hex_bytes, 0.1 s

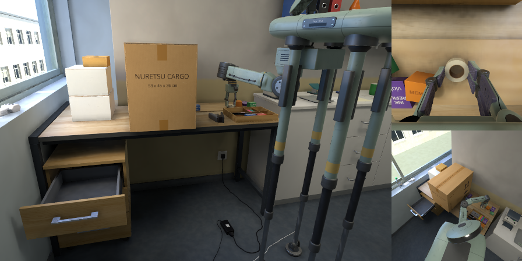R 271 408 1790, -1 100 0, -97 -1 -25, 48. Base. Camera 1194, 1 33 94, 100 -2 0

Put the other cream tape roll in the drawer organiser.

80E80075B8008008009EA800800800
